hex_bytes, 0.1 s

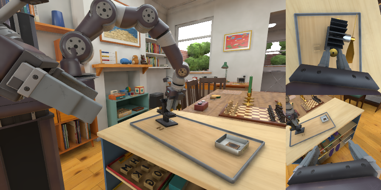R -92 49 222, 73 62 30, 36 3 -93, 94. L 152 211 730, -15 93 34, 92 0 40, 24. Base. Camera 326, -1 18 98, 100 3 0

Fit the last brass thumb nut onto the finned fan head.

8008008008008008000007FE80280D800800800CAE800800800
